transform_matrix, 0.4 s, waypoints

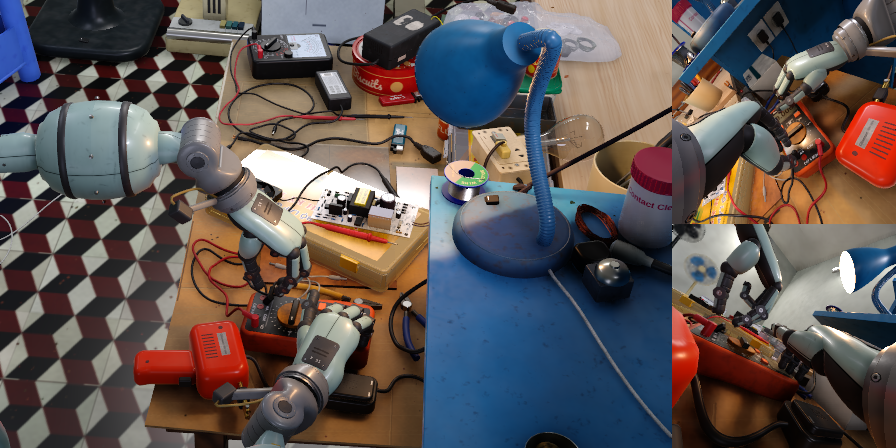R 660 40 35, 67 27 -69, 66 22 72, 0, tips 64 91 86, 23 60 117, 5 64 123, -12 59 118. L 634 156 73, 4 9 -100, -58 81 5, 15, tips 18 -31 124, 21 -61 125, 4 -61 125, -10 -40 66. Camera -59 -654 1029, 55 55 -62, 74 -67 6
right matrix: -0.348 0.659 0.667 0.660 0.937 0.221 0.271 0.040 0.031 0.719 -0.694 0.035; gripper: 0.000; thumb: 0.064 0.091 0.086; index: 0.023 0.060 0.117; middle: 0.005 0.064 0.123; ring: -0.012 0.059 0.118
left matrix: -0.813 -0.581 0.039 0.634 -0.576 0.812 0.092 0.156 -0.085 0.053 -0.995 0.073; gripper: 0.015; thumb: 0.018 -0.031 0.124; index: 0.021 -0.061 0.125; middle: 0.004 -0.061 0.125; ring: -0.010 -0.040 0.066

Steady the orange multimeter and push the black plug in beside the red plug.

right matrix: -0.346 0.666 0.661 0.660 0.938 0.219 0.270 0.039 0.035 0.713 -0.700 0.030; index: 0.022 0.061 0.117; middle: 0.005 0.061 0.123; ring: -0.012 0.056 0.117
left matrix: -0.818 -0.568 0.090 0.635 -0.563 0.823 0.079 0.157 -0.119 0.015 -0.993 0.062; thumb: 0.018 -0.031 0.125; middle: 0.005 -0.061 0.125
